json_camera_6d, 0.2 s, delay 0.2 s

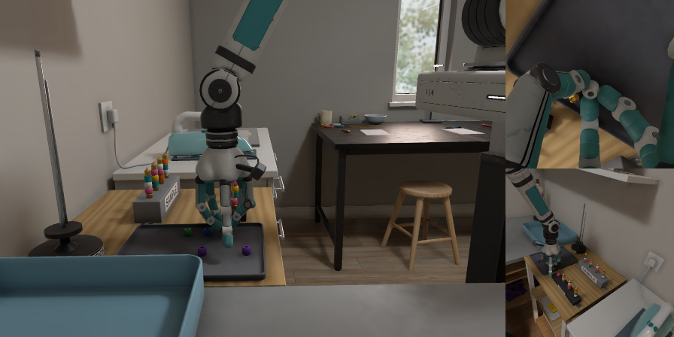R -54 103 747, 2 97 24, -98 -3 20, 12, tips 0 -13 146, 99 -32 140, 9 12 146, -8 11 146, -99 -32 140. Base. Camera 313, -2 -97 -24
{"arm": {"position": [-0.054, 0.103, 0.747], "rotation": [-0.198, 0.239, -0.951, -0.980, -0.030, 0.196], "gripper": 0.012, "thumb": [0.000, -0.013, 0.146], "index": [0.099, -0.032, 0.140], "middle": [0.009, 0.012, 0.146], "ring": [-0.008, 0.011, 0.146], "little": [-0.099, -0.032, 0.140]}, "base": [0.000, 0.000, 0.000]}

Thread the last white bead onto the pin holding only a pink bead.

{"arm": {"position": [-0.048, 0.019, 0.801], "rotation": [-0.066, 0.241, -0.968, -0.998, 0.000, 0.068], "gripper": 0.000, "thumb": [0.000, -0.008, 0.143], "index": [0.097, -0.031, 0.141], "middle": [0.005, 0.007, 0.143], "ring": [-0.005, 0.007, 0.144], "little": [-0.099, -0.032, 0.141]}, "base": [0.000, 0.000, 0.000]}
